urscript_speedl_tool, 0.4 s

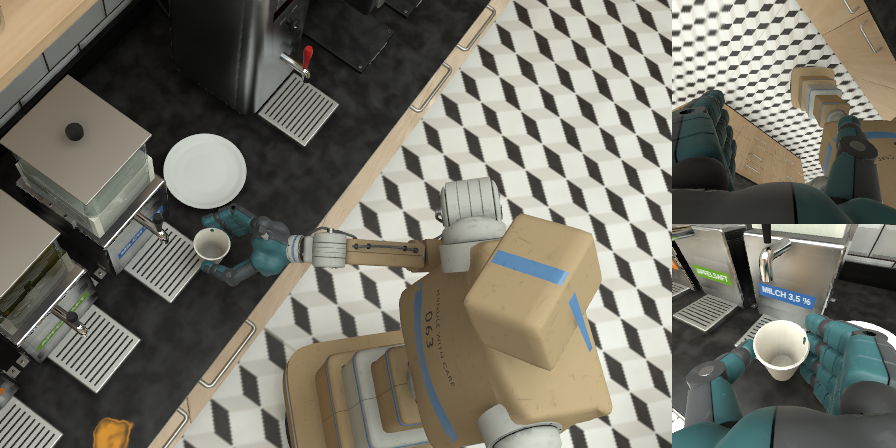R -6 1656 556, -90 42 14, 15 0 99, 64, tips 0 -50 181, 43 39 184, 14 39 184, -14 39 184, -43 39 184. L 298 1246 -93, 0 100 0, -18 0 98, 156, tips 0 97 180, 43 -93 183, 14 -93 183, -14 -93 183, -43 -93 183. Camera 1769, 15 93 35, 99 -16 0

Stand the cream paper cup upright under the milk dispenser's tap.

speedl(in_tool([0.063, -0.062, 0.155, -0.02, 0.01, 0.02]), a=5) # right
rq_move(157) # right
set_thumb([0.000, 0.000, 0.000]) # right
set_index([0.000, 0.000, 0.000]) # right
set_middle([0.000, 0.000, 0.000]) # right
set_ring([0.000, 0.000, 0.000]) # right
set_little([0.000, 0.000, 0.000]) # right
speedl(in_tool([0.001, -0.001, 0.000, 0.00, 0.00, 0.00]), a=5) # left
rq_move(0) # left
set_thumb([0.000, 0.000, 0.000]) # left
set_index([0.000, 0.000, 0.000]) # left
set_middle([0.000, 0.000, 0.000]) # left
set_ring([0.000, 0.000, 0.000]) # left
set_little([0.000, 0.000, 0.000]) # left
